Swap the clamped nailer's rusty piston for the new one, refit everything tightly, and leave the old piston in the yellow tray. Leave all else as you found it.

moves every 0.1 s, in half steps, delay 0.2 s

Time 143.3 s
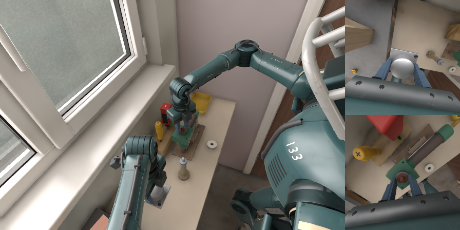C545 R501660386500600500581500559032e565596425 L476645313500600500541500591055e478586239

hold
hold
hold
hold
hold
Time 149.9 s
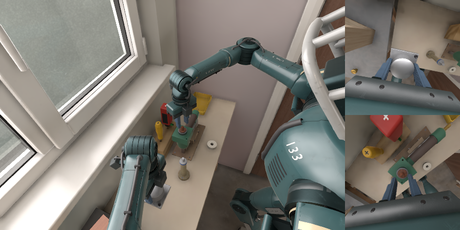C545 R501654386500600500581500559030e565595425 L476645313500600500541500591055e478586239

R500518500
hold
hold
R500500500500500500470
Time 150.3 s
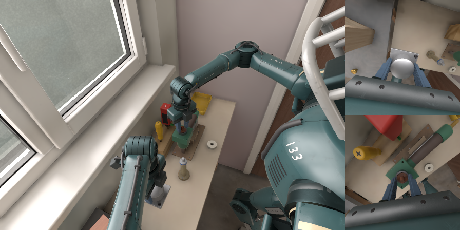C545 R501660386500600500581500559030e565598425 L476645313500600500541500591055e478586239

hold
hold
hold
hold
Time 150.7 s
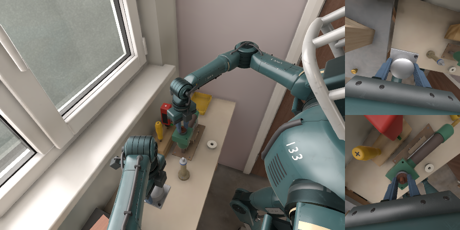C545 R501660386500600500581500559021e565598425 L476645313500600500541500591055e478586239

hold
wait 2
R500450500
R500408500
R500394500
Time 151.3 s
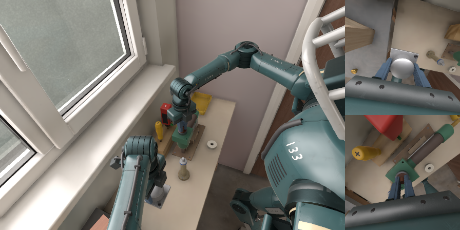C545 R501660386500600500581500559011e565598425 L476645313500600500541500591055e478586239

R501398497
R502476499
hold
R501512502
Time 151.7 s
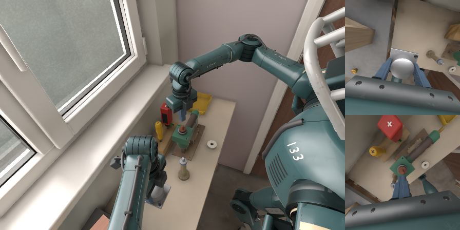C545 R501641386499600500581501558000e566590425 L477645313499600500541500591055e478586239

hold
hold
R500502500
R500504500500500500530
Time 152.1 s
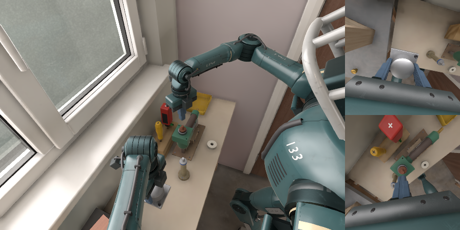C545 R501643386500600500581500559000e566590425 L477645313500600500541500591055e478586239

R500510500
R500520500
R500530500
R498536501
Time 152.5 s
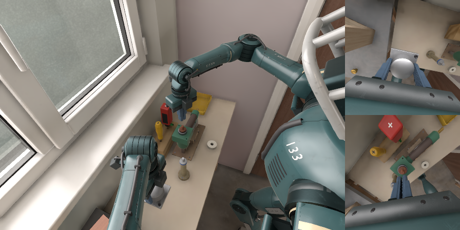C545 R501644386500600500581500559007e566591425 L476645313500600500541500591055e478586239

R498540501
R500538500
R500536500
R500530500
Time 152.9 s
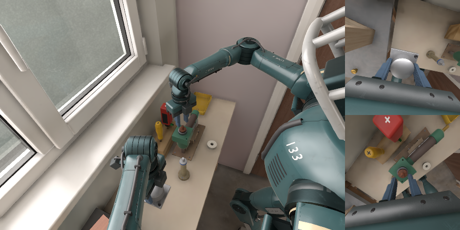C545 R501652386500600500581500559030e565594425 L476645313500600500541500591055e478586239

R500522500
R500514500
hold
R500502500
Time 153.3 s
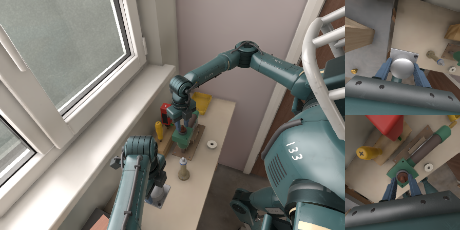C545 R501658386500600500581500559030e565598425 L476645313500600500541500591055e478586239

R500500500500500500470
hold
hold
hold
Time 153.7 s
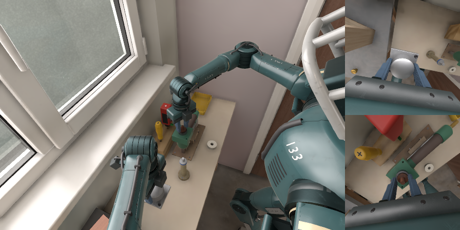C545 R501659386500600500581500559021e565598425 L476645313500600500541500591055e478586239

hold
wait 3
R500452500
R500408500
R500394500
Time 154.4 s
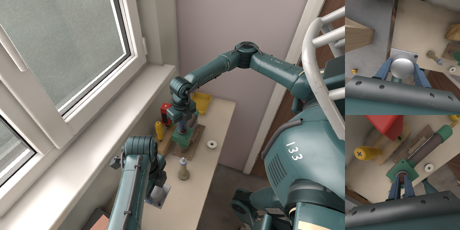C545 R501659386500600500581500559011e565598425 L476645313500600500541500591055e478586239

R504442498
R498478501499500498500
hold
hold
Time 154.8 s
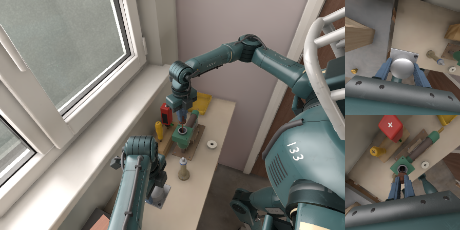C545 R501643386499600500581500559011e566591425 L477645313499600500541500591055e478586239

hold
hold
hold
hold
hold
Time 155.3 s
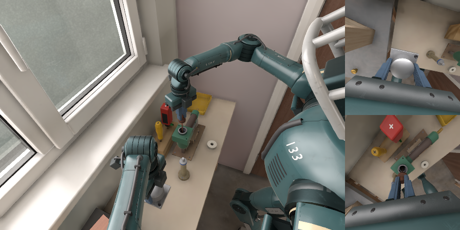C545 R501642386500600500581500559011e565591425 L476645313500600500541500591055e478586239

R501502502
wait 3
R500488500
R500476500
R499454498
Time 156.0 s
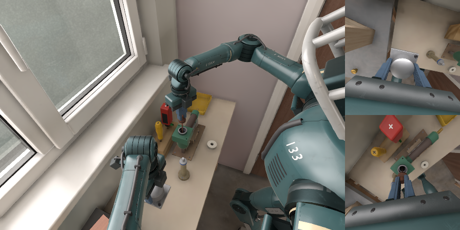C545 R501642386500600500581500559011e566591425 L476645313500600500541500591055e478586239

R500438500
R500434500
R501446502
R504466514502504499500
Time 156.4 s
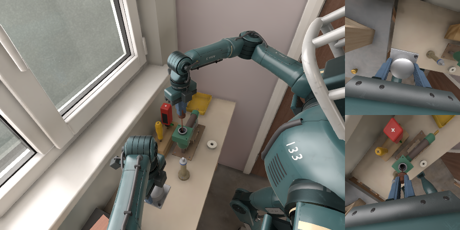C545 R501634386500600500581500559011e565587424 L476645313500600500541500591055e478586239

R508486529504510500500e516482506
R515502550509518501500e529490516
R520510568512522502500
R524520581516526502500
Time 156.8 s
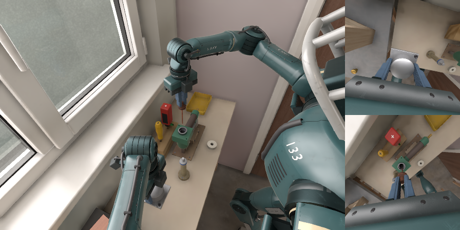C545 R502626389500600501583499556011e567583424 L476645313500600500541500591055e478586239

R528528590518530501500
R530530596518532501500
R528530597516532502500
R528530597517532504500
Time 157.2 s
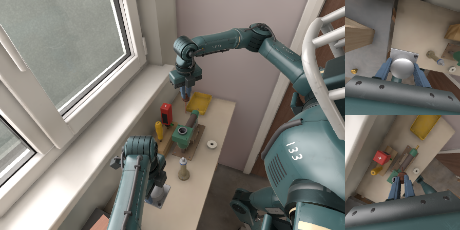C545 R508631408501599514593494536011e578584430 L476645313500600500541500591055e478586239

R529532594519532503500
R531540593518532501500
R528546590516532502500
R527554589516530502500e524516510
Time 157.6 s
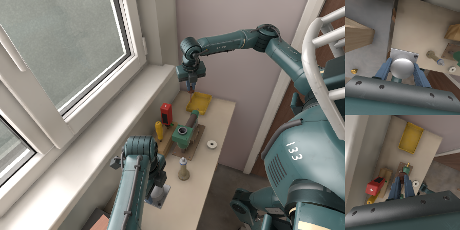C545 R514637429504597526599493512011e586588434 L476645313500600500541500591055e478586239

R528560586516528502500
R526562582516528502500
R526562582516528502500
R526562582516528502500
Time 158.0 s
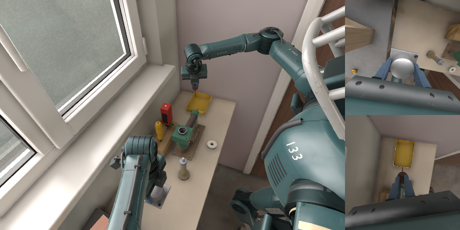C545 R520649447509593535599494489011e590592436 L476645313500600500541500591055e478586239

R528562581516528502500
R523554570513524501500
R520544561512520502500
R513530540507514501500
